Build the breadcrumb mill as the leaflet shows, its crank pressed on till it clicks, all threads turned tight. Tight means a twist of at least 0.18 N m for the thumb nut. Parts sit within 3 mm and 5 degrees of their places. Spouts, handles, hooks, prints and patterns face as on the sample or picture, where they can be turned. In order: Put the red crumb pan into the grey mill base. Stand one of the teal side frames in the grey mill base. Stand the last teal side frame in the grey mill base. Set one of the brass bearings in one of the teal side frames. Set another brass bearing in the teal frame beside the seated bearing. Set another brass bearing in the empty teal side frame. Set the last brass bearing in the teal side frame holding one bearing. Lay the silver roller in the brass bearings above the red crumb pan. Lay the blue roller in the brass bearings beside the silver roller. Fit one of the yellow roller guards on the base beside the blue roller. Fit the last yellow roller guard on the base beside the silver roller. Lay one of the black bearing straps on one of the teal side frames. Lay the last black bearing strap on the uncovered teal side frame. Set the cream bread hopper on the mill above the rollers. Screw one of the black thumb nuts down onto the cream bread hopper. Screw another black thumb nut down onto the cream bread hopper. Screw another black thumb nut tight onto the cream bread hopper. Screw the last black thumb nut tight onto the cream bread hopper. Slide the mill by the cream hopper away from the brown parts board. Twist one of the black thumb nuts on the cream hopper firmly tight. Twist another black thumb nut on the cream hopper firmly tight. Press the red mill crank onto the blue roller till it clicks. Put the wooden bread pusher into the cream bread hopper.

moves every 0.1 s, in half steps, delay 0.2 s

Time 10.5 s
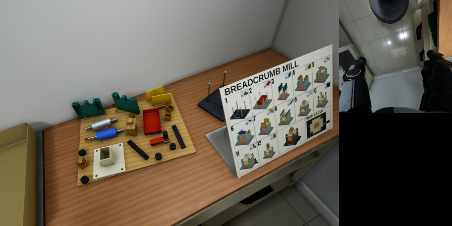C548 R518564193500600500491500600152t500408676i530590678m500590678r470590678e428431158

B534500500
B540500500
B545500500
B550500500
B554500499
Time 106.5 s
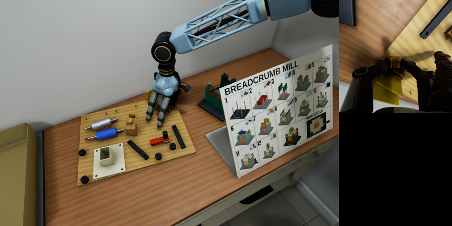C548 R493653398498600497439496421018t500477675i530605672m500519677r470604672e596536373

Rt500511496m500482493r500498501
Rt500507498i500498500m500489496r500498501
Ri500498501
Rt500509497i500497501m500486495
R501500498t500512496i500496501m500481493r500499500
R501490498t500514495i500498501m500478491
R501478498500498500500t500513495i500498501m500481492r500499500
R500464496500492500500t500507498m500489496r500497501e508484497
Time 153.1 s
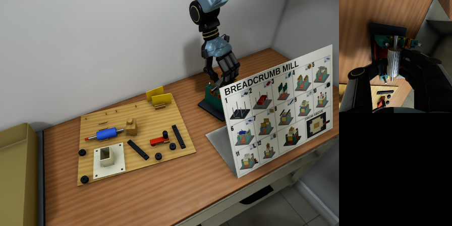C548 R551632411528590468564457436029t500468675i530523678m500521678r470520678e563492353

R500510500e491506500
R500510500e487506499
R501510498e487506499
R499510497e485506500
R500498500e502500501
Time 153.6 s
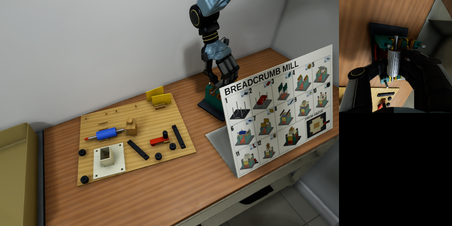C548 R551635412529590468564457436029t500468675i530523678m500521678r470520678e562494354

Re508500501
hold
hold
hold
hold
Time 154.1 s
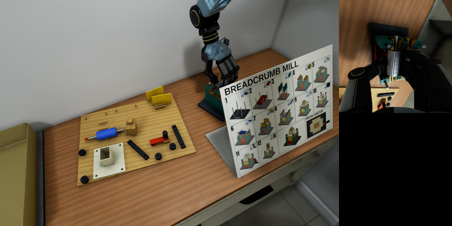C548 R551635411528590468564457436029t500468675i530523678m500521678r470520678e561494354

R500500500t500519494i500490496m500488495r500490496
Rt500508498i500496499m500495499r500496499
Rt500499500i500501500m500500501r500501500
Rm500501500
Ri500501500r500501500
Rt500499500i500501500m500501500r500501500
Rt500498500i500502500m500502500r500502500
Rt500494500i500508500m500507500r500508500
Rt500493500i500508500m500511499r500511500
Rt500495500m500509499
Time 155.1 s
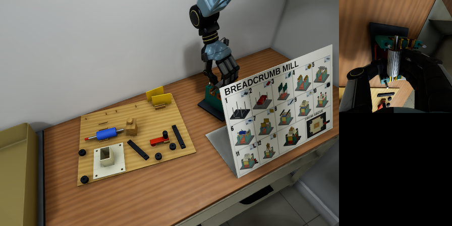C548 R551635412528591468564458436035t500466676i530525678m500523679r470522678e561494354

Rt500499500
Rt500501500
Rt500503500
hold
R500498500t500503500
R500490500
R501478498
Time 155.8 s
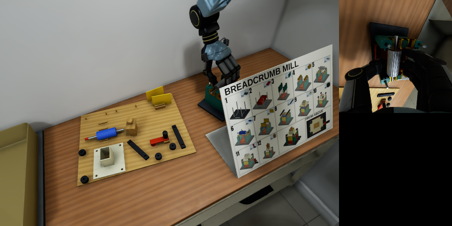C548 R551635412528590468564457436048t500463676i530533678m500534678r470533678e561494354

R499456497500498500500
R495434498499494502500
R487424494499484502500
R481428489502472501500
R467448485502458501500e492454464
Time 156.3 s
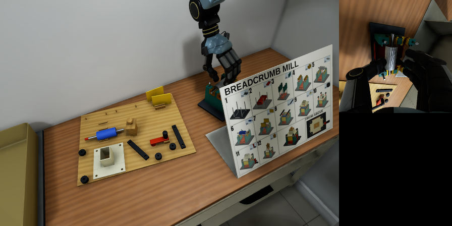C548 R550626411528591469566458438047t500464676i530533678m500534678r470533678e562488350

R457470483501446503500
R453490482503438503500
R449502477502434505500
R450506476502432505500
R451510478502432505500e493476475
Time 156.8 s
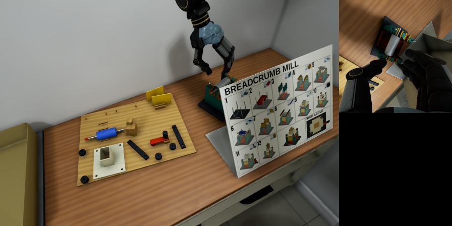C548 R541614408536592484587461470047t500464676i530533678m500534678r470533678e559477340

R451510478499432506500
R449508477499432506500
R449508477499432506500
R451508478498434505500
R452508479498434505500e513486490
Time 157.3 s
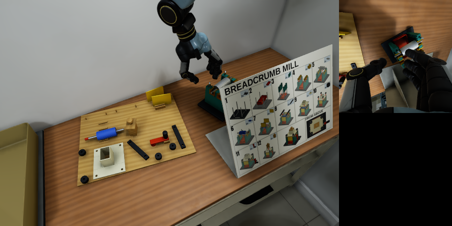C548 R528617402533594508589466529047t500464676i530533678m500534678r470533678e556470333

R454508480498432505500e519488495
R452510479496432505500
R452510481496432505500
R452508481494432504500
R454508480494432504500e528504515
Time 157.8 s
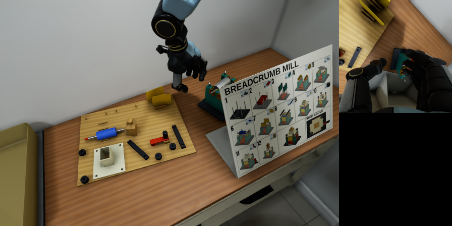C548 R514619397519596522555471578047t500464676i530533678m500534678r470533678e558467331

R453508482494434504500e532510521
R453510482495434502500e533516525
R453510483493432501500e532520532
R453510483494432499500e532526536
R453508483494432499500
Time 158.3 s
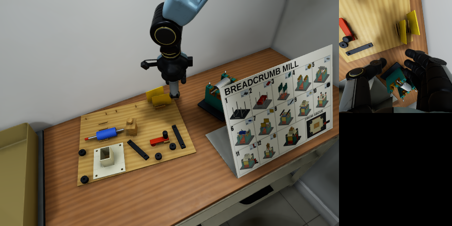C548 R500622392502597524498476597047t500464676i530533678m500534678r470533678e565469335

R452510481494432499500
R453510483494432499500
R452510485495432498500e526552546
R451508483495432496500e521556546
R449508482497432497500e512558542
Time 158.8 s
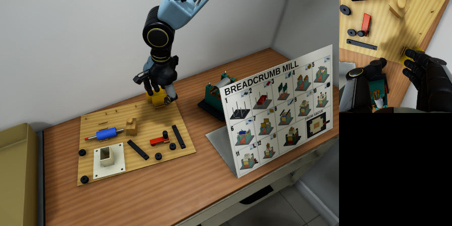C548 R487624387490598515439482577047t500464676i530533678m500534678r470533678e572477345

R451510483497432497500
R451510483498432495500
R449510482498432495500
R447510481498432495500e478560530
R449510482501432494500e473558525
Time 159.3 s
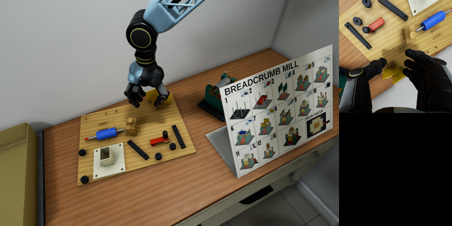C548 R473627382488599505404487525047t500464676i530533678m500534678r470533678e574493356

R451510483501432494500
R450508480502432495500
R448508479502432495500
R447510481504432495500e456544507
R449510482504432495500e456544505
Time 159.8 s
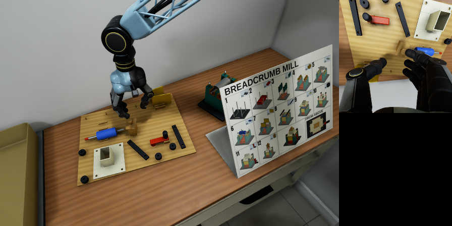C548 R458629376494600498410494456047t500464676i530533678m500534678r470533678e563509362

R450510480504432495500e454538500
R448508479503432497500
R450510480505432498500
R450510480507432499500
R450510480507432499500e458530492
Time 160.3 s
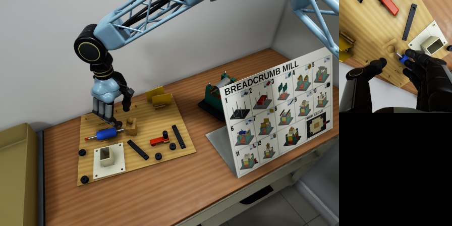C548 R446632372499600498449498414047t500464676i530533678m500534678r470533678e553518362

R452512481507434499500e461534494
R459518484506442501500
R465524485504452502500
R476530490504468502500
R485538495504480502500
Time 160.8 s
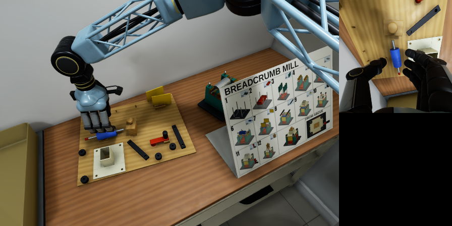C548 R433635367500600503508503400047t500464676i530533678m500534678r470533678e541526360

R493532497502490501500
R500520500
R502508501
hold
R500500500
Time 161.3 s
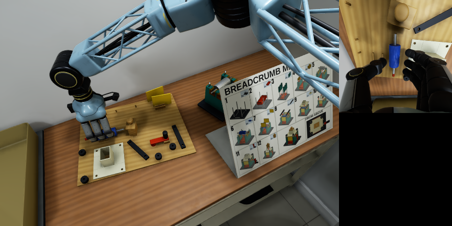C548 R429643365499600505526505404047t500464676i530533678m500534678r470533678e537531359

hold
hold
R502510501t500499500i500502500m500501500r500502500
R501520503498500499500t500497500i500503500m500503500r500503500e498520504
R501530503e496530505
R501534503t500498500
